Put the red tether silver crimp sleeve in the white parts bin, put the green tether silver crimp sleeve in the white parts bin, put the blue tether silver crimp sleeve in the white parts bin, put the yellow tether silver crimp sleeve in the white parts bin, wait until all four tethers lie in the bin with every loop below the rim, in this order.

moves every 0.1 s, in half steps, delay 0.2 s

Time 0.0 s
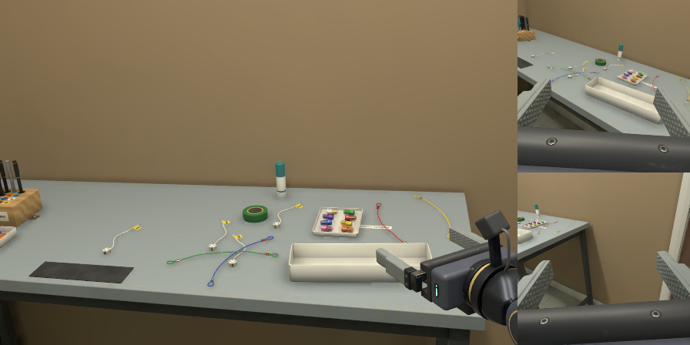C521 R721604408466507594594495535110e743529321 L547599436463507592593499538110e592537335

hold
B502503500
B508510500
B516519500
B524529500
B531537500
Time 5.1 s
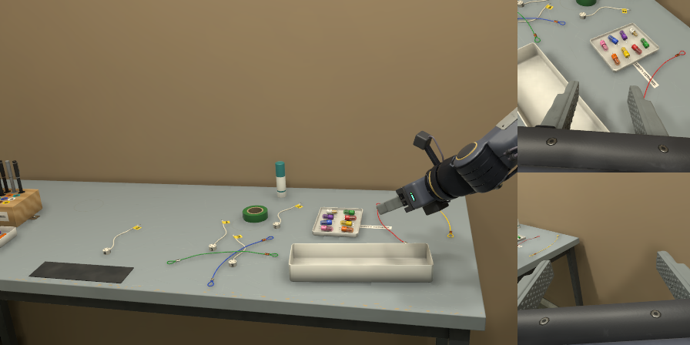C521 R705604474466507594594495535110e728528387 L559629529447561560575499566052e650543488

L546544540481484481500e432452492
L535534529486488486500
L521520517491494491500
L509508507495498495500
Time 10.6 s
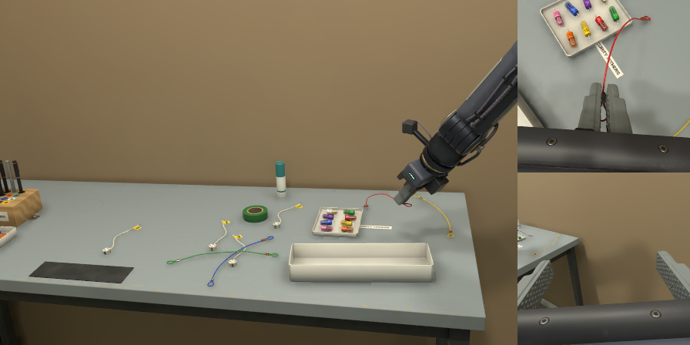C521 R705604474466507594594495535110e728529387 L566629551463579549580500560005e604522474

L491442491500488502500e502490459
L488448473500478502500e538488466
L484458458502468500500
L483472450502462500500
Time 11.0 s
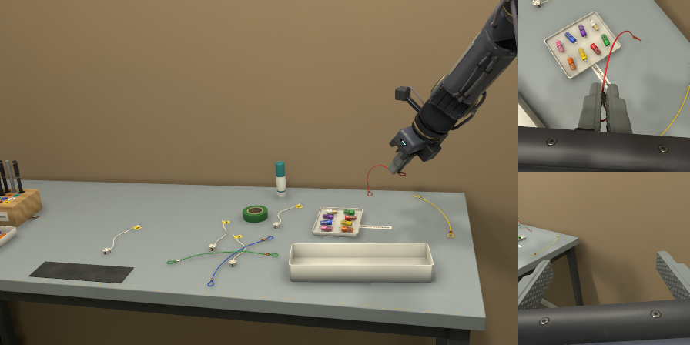C521 R705604474466507594594495535110e728529387 L563615552461579548578500562005e600519463

L483482450500462500500
L483490450498462500500
L483494450500462500500
L482496448500460500500e532504497
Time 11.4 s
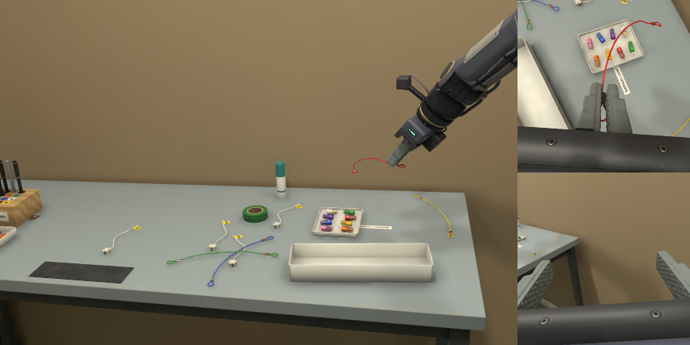C521 R705604474466507594594495535110e728529387 L560610542450579537559500581005e611519460

L485498450500462500500e516502498
L485500450500462500500e514502500
L485500450500462500500
L484500448500462500500e513502504
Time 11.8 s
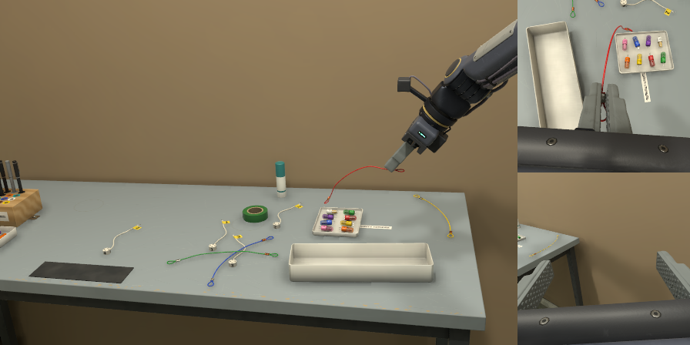C521 R705604474466507594594495535110e728529387 L557609532442579522534500594005e616519460

L485498450500462500500e500500502
L485498452500464500500e501500504
L487500453498466500500e507504507
L490500459498470500500e507504507
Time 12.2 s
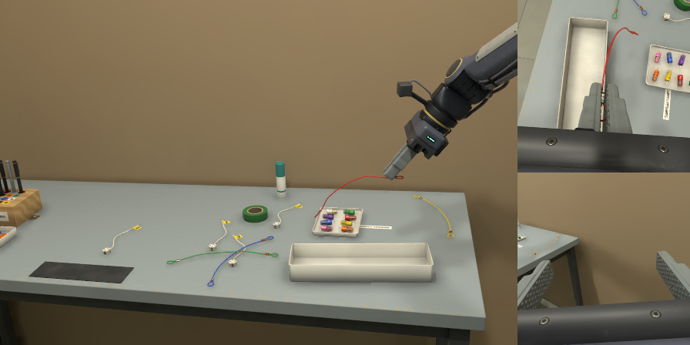C521 R705604474466507594594495535110e728529387 L554609522438579505507499600005e618519460

L491500467500476500500e496500503
L492498475500482500500
L495500482500488500500
L497500490500494500500
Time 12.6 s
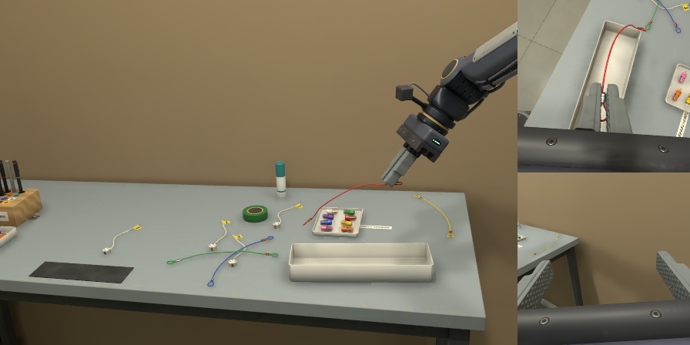C521 R705604474466507594594495535110e728529387 L552609514438578492487500599005e618520461

hold
hold
hold
hold
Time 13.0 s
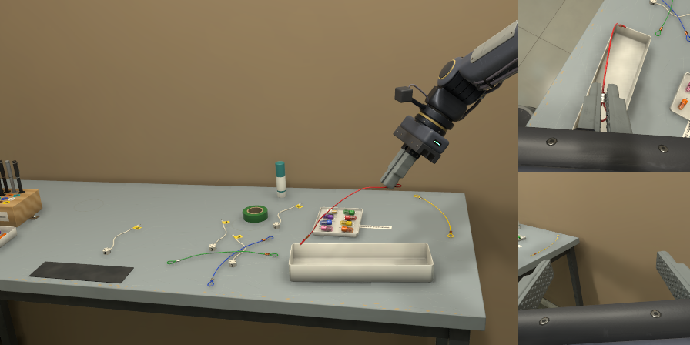C521 R705604474466507594594495535110e728529387 L551609512439578489483500599005e618520461

L500498498
hold
hold
hold
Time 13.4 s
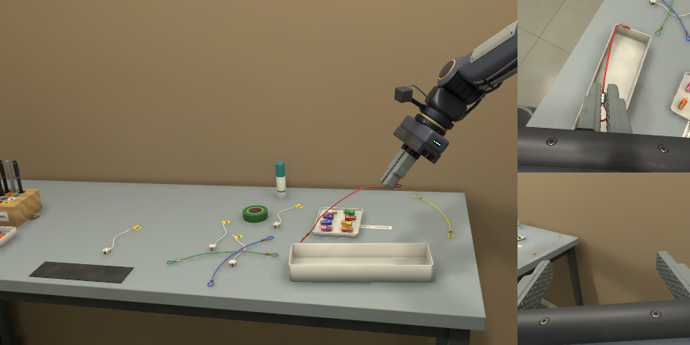C521 R705604474466507594594495535110e728529387 L552609512439578490483500599005e619520461

hold
hold
hold
hold
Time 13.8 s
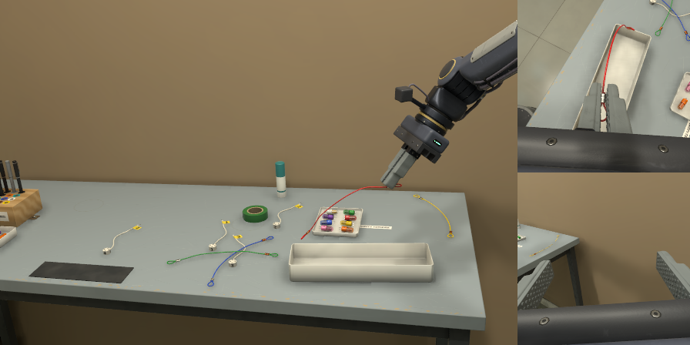C521 R705604474466507594594495535110e728529387 L552609512439578490483500599005e619520461

hold
hold
hold
hold
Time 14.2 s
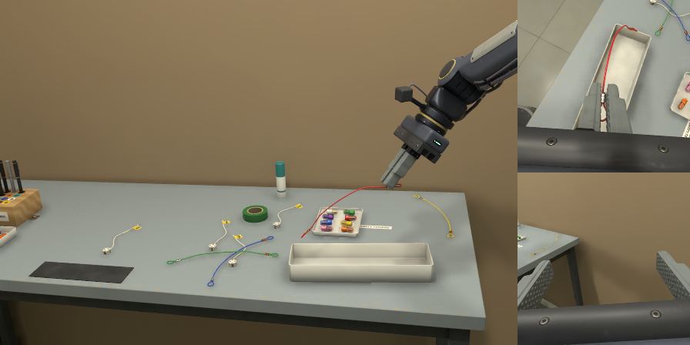C521 R705604474466507594594495535110e728529387 L552609512439578490483500599005e619520461

hold
hold
hold
hold
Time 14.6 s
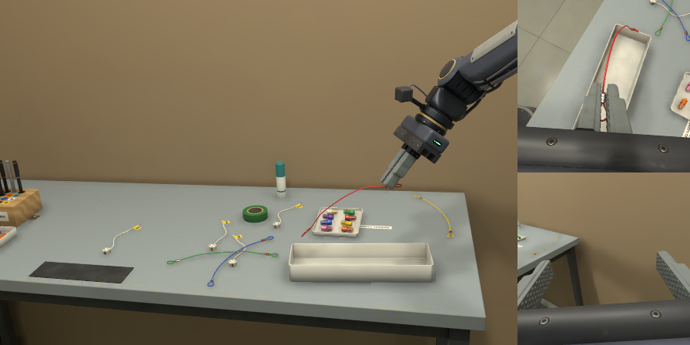C521 R705604474466507594594495535110e728529387 L552609512439578490483500599005e619520461

hold
hold
L500526498
L500556500
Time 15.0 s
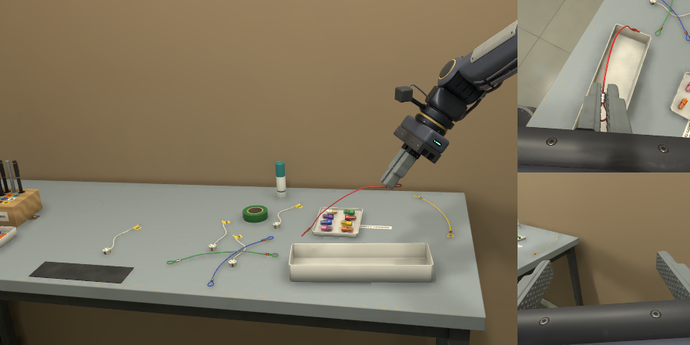C521 R705604474466507594594495535110e728529387 L552609512439578490483500599005e619520461

L500580500
L506588499502500498500
L516592496
L525588494
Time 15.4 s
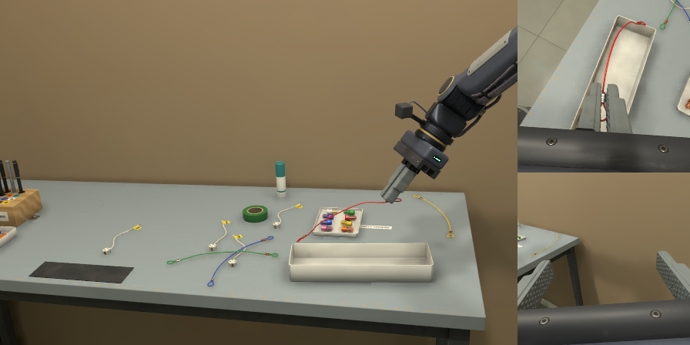C521 R705604474466507594594495535110e728529387 L552622513439578489483500599005e616522472

L527580494
L523572495
L518566495e523540559
L512556496e513536551
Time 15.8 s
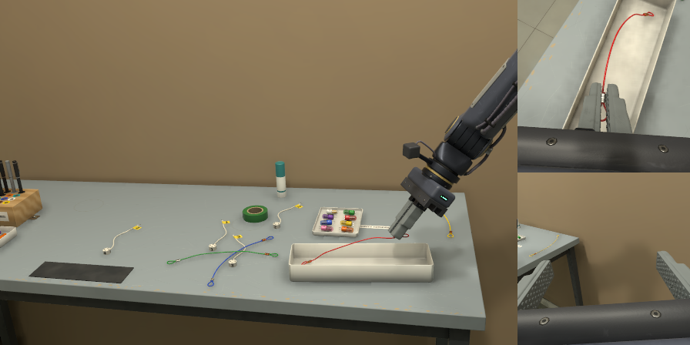C521 R705604474466507594594495535110e728529387 L557640512439578490483500599005e624530488

L507550495e515536546
L506542497500500498514e512532539
L502524498500500500511e503518522
L500508498e499506506
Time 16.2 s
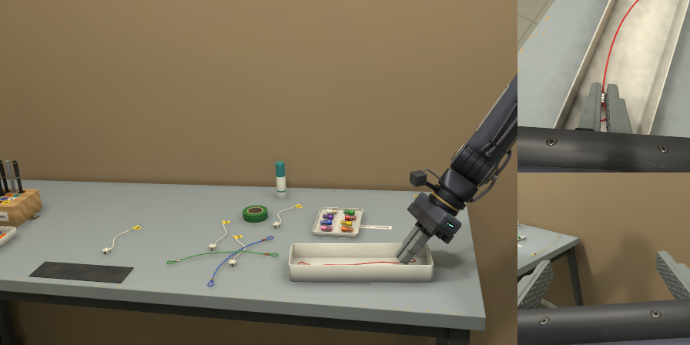C521 R705604474466507594594495535110e728529387 L559652511439579490483500599005e627538498

Le498498500
hold
hold
hold
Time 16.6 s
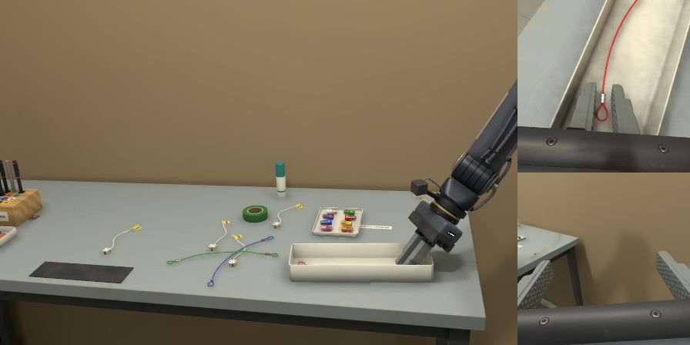C521 R705604474466507594594495535110e728528387 L559654511439579490483500599016e627539499

hold
L502474500
L500448502500500502536
L482428505499502504500
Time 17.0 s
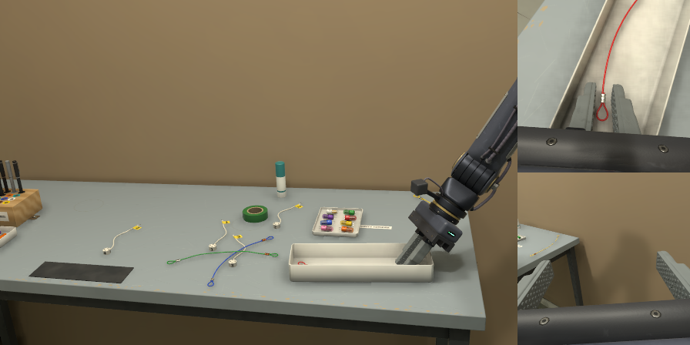C521 R705604474466507594594495535110e728529387 L559654511439579489483500599016e626537497

L457426510499502506500e464460449
L426444517499502506500
L402468522499504506500
L388482524499504506500
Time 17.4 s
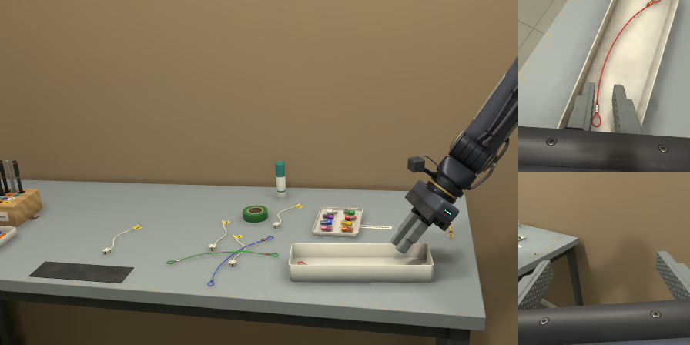C521 R705604474466507594594495535110e728529387 L554640513437577490484500599033e618529487

L386488525501504506500
L386492525501506506500
L387494526501506506500
L389494526501506504500
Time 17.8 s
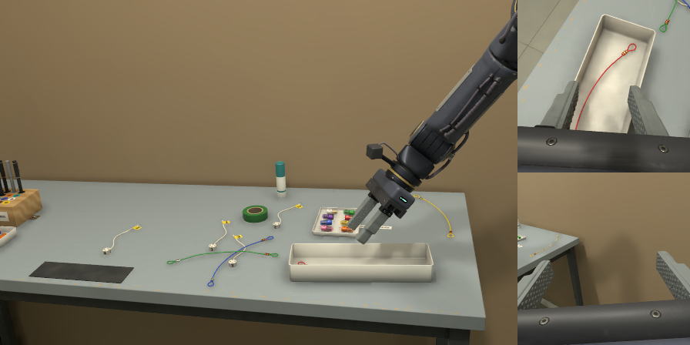C521 R705604474466507594594495535110e728529387 L531636518434574491487500599052e607532495

L391496526501506504500
L388498524501506506500
L391498526501506506500
L391498526501504504500
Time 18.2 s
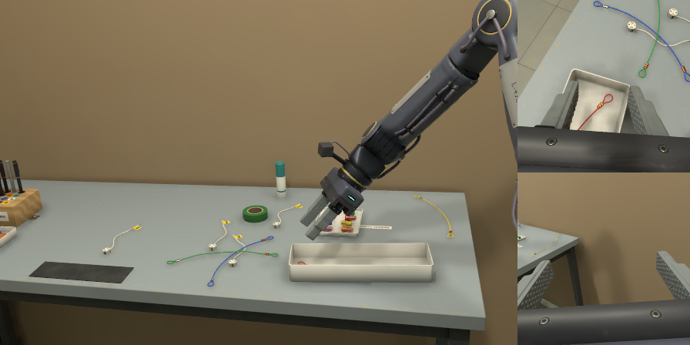C521 R705604474466507594594495535110e728529387 L508636524431572493490500600052e594538501

L391500526501504504500
L387504526501506506500
L389506526501506506500
L393510526501506504500e412550494
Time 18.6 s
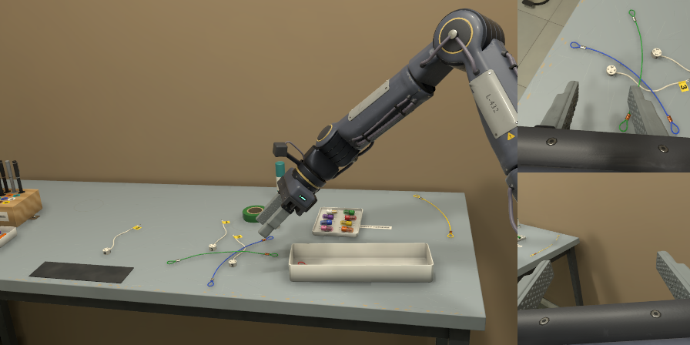C521 R705604474466507594594495535110e728529387 L484636530429570495493500600052e578547505

L391514526501506504500e405554485
L394516523501506506500e411562485
L404518522e421568487
L424516517503504504500e435560485
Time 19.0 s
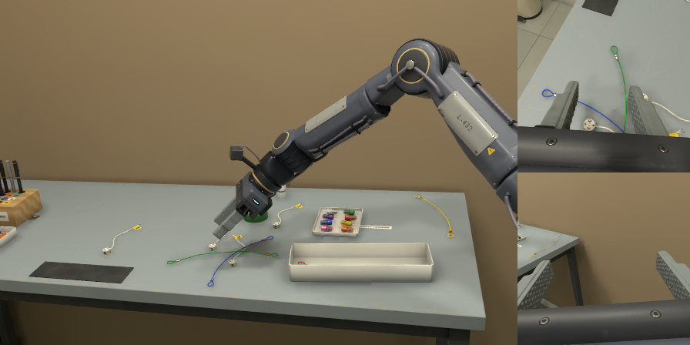C521 R705604474466507594594495535110e728529387 L461638535426567497497501600052e560558503

L449510509
L474506504
hold
hold
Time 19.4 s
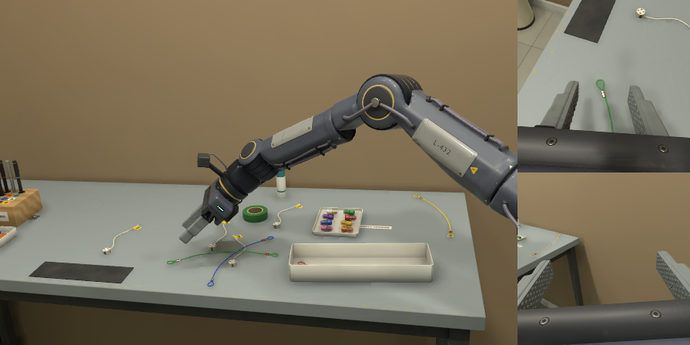C521 R705604474466507594594495535110e728529386 L447641538425566499499500600052e550568501

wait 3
L502498500
hold
L502498500
hold
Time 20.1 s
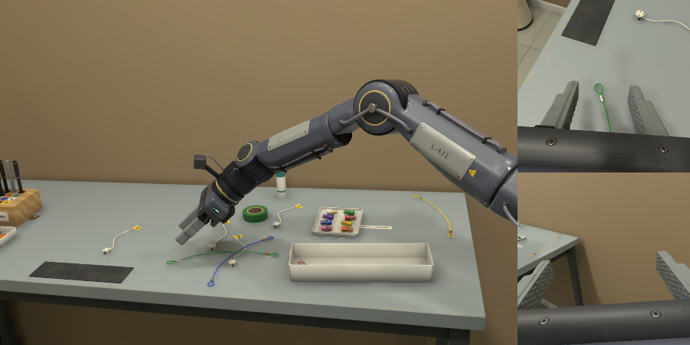C521 R705604474466507594594495535110e728529386 L447642539425566499499500600052e550568501

hold
hold
L490520497500502502474
L477542497500504502500
L473552496
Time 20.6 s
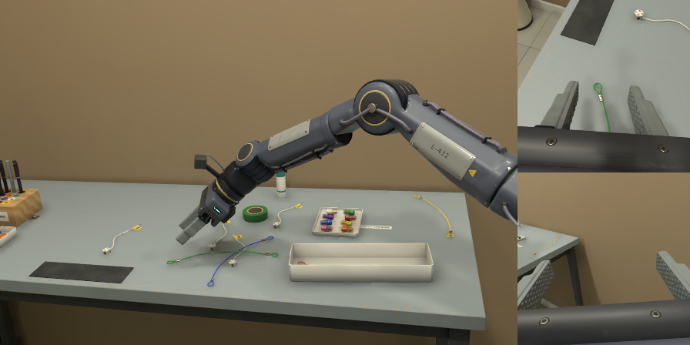C521 R705604474466507594594495535110e728529386 L446643539424565500500500600052e550569501

L477546497500502500500
L487534496
L496528499
L500518498
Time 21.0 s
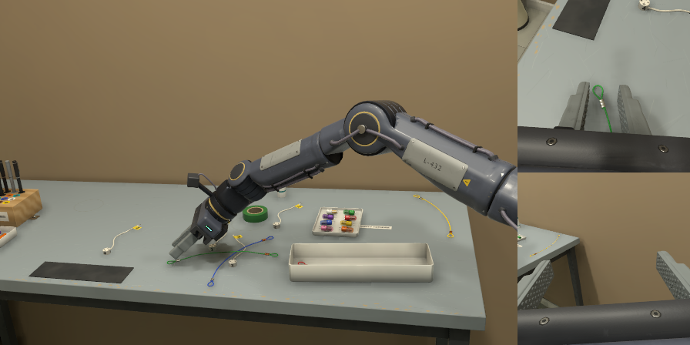C521 R705604474466507594594495535110e727529386 L441653538424565501501500600026e545579502

L502512498
hold
hold
hold
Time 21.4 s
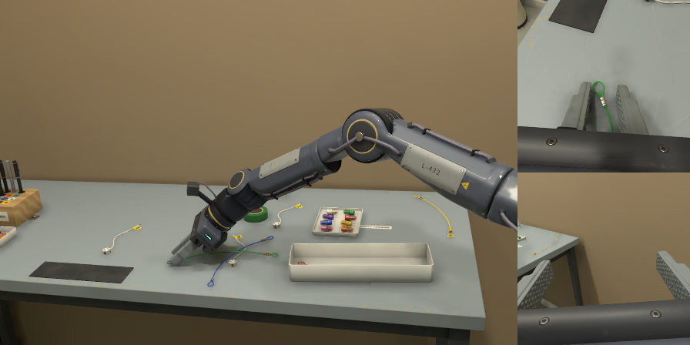C521 R705604474466507594594495535110e728529386 L441656539424565501501500600026e545581502

L502504498500500500474
hold
hold
hold
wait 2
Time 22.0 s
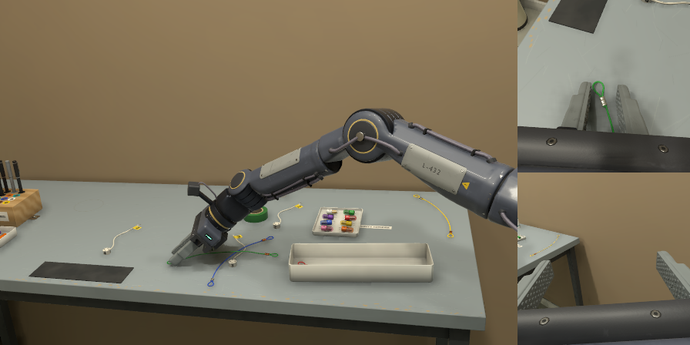C521 R705604474466507594594495535110e728529386 L441656538424565501501500600022e545581502

hold
hold
hold
hold
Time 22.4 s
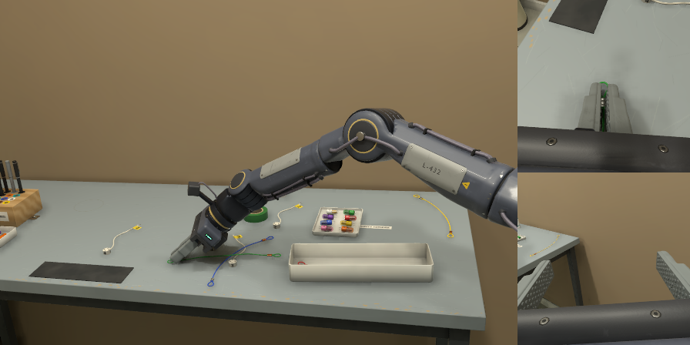C521 R705604474466507594594495535110e728529386 L441656538424565501501500600006e545581502

hold
hold
hold
hold
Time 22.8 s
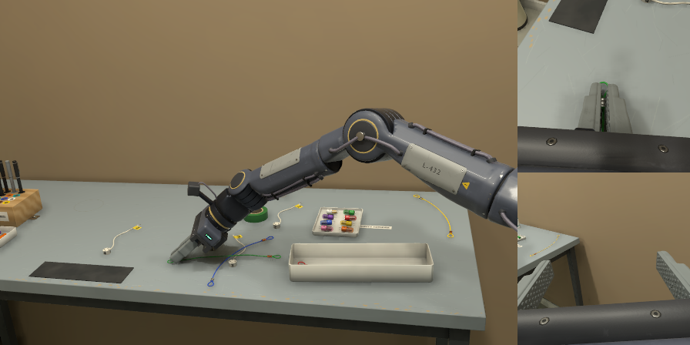C521 R705604474466507594594495535110e728529386 L441656538424565501501500600006e545581502

hold
hold
hold
hold
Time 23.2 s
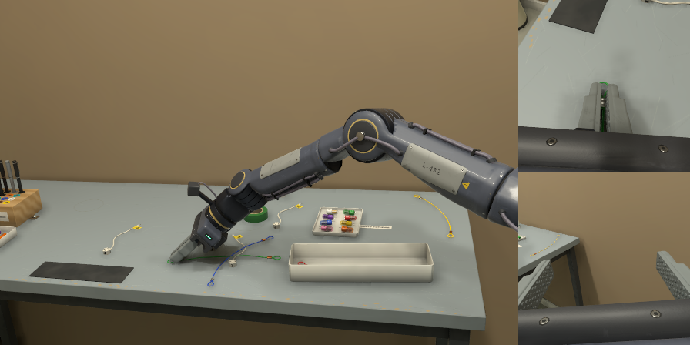C521 R705604474466507594594495535110e728529386 L441656538424565501501500600006e545581502

hold
hold
L504486497500496498500
L508466497500492498500
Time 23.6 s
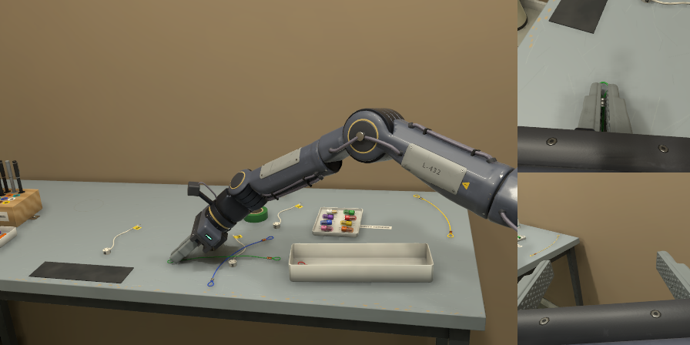C521 R705604474466507594594495535110e728529386 L441656538424565501501500600006e545581502

L510438499500488500500
L514426498500484500500
L520414497500482500500
L528410496500482500500
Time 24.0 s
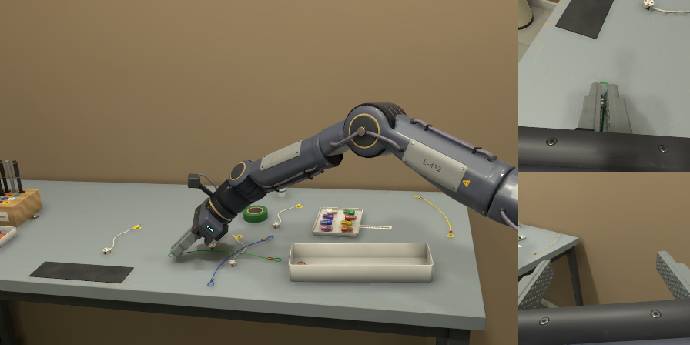C521 R705604474466507594594495535110e727529386 L443648539424565496495500600005e547575502

L538404497500482500500
L546404495500482500500
L555406492500486500500
L564414485500488498500e551428489
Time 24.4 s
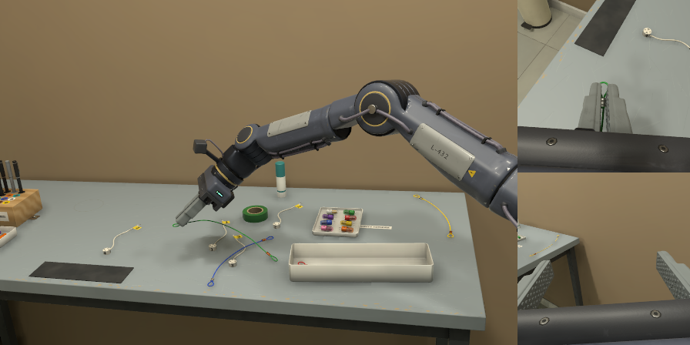C521 R705604474466507594594495535110e728529386 L449629538425565487482500598005e553564501

L577432475501494496500e556420480
L588448469501498494500
L596466464501498492500
L602480463501498492500
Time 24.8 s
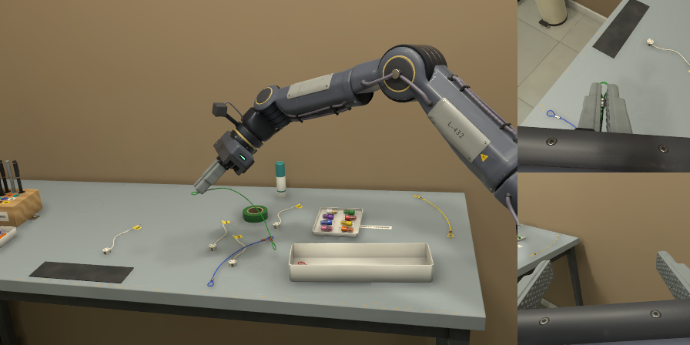C521 R705604474466507594594495535110e728529387 L464613535427566482476499597005e565547497

L601492461501500492500
L601498461501500492500
L605502461501500492500
L606508462501500492500
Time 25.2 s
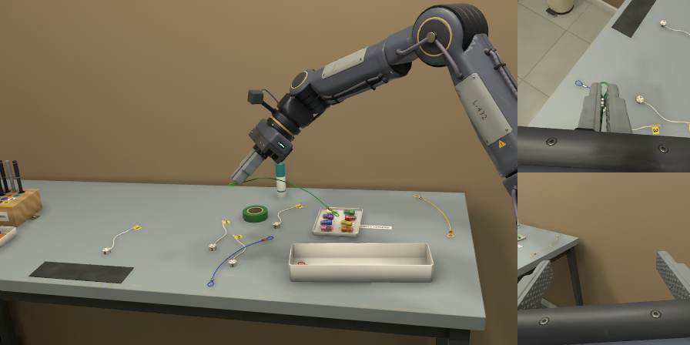C521 R705604474466507594594495535110e728529387 L485609528431570483476500597005e575533485

L600512465501500492500
L592516466501498492500
L577516471501498494500
L563516477501500496500
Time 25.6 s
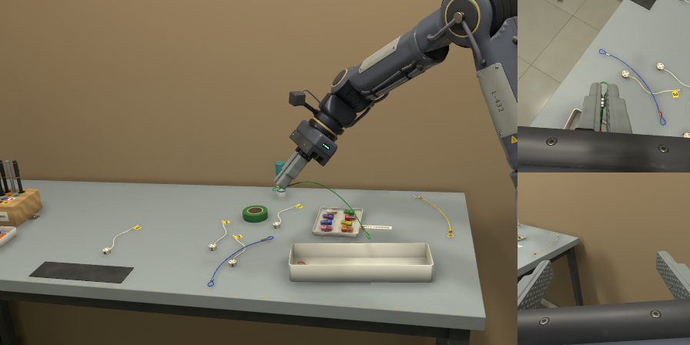C521 R705604474466507594594495535110e728529387 L506611521435574484476500597005e581526473

L546516483
L531512488499500496500
L517506491
hold
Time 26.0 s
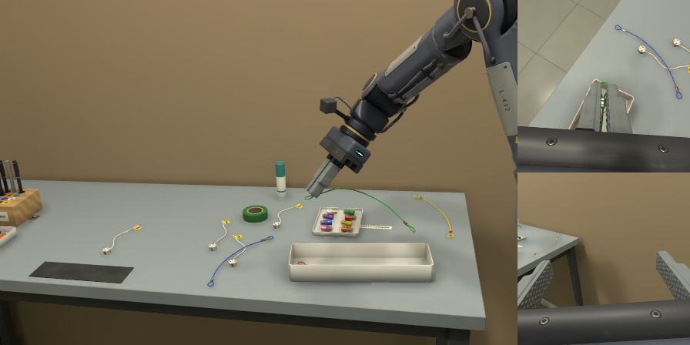C521 R705604474466507594594495535110e728529387 L518614516436576484475500597005e582524468

hold
hold
hold
hold
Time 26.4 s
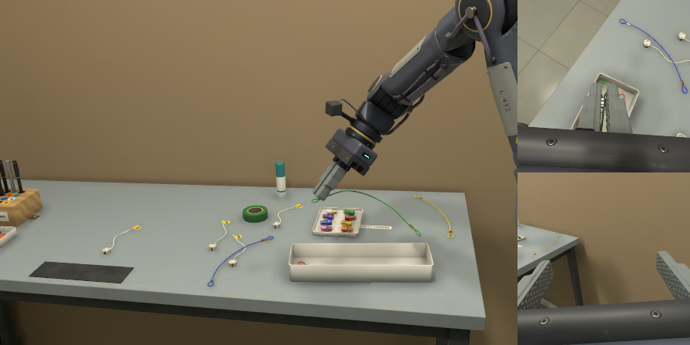C521 R705604474466507594594495535110e728529387 L519615516438576484475501597005e582524468

L498500498
hold
hold
hold
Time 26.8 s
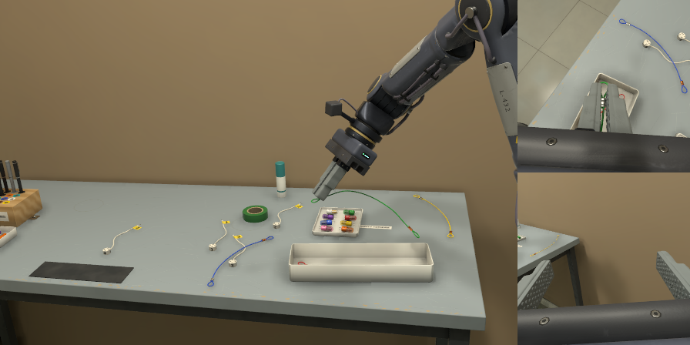C521 R705604474466507594594495535110e728529387 L519615516438576484475501597005e582524468

hold
hold
hold
hold
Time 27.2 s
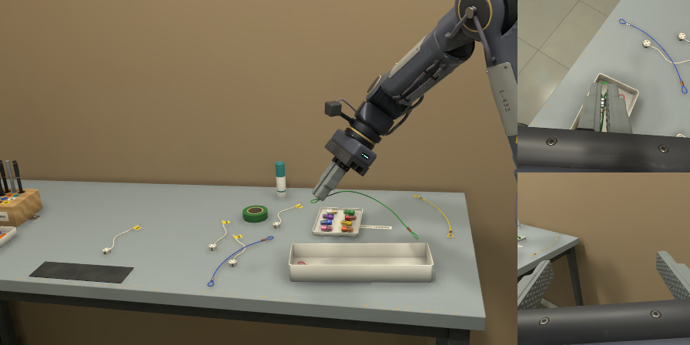C521 R705604474466507594594495535110e728529387 L519615516437576484475501597005e582524468

L498520498
L496544499502500500500
L492566501502502500500
L488576502
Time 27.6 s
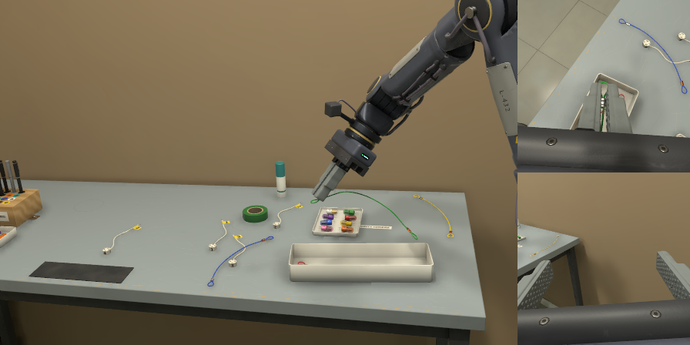C521 R705604474466507594594495535110e728529387 L519618516438576484475500597005e581525471

L484580502
L482576501
L482572501
L484566500
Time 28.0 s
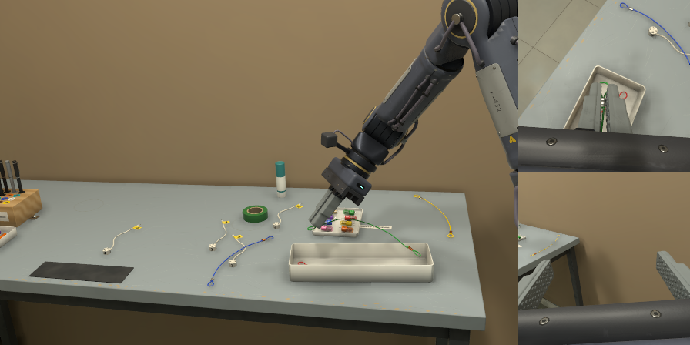C521 R705604474466507594594495535110e728529387 L516634517437576485476500597005e579531484

L488558500
L492548499
L496540501
L498534498500500500514
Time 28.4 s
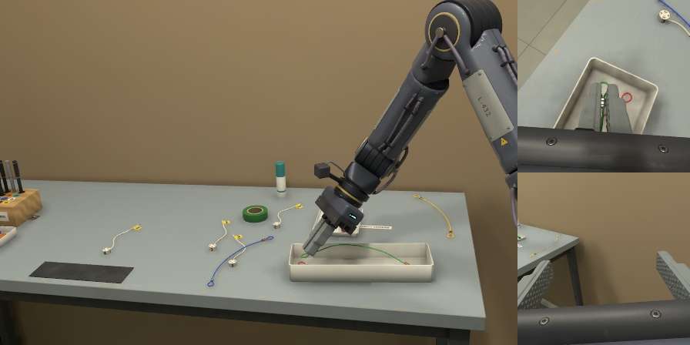C521 R705604474466507594594495535110e728529387 L513648517438577485476500597005e577538494

L500520498500500500511
hold
L500498498
hold
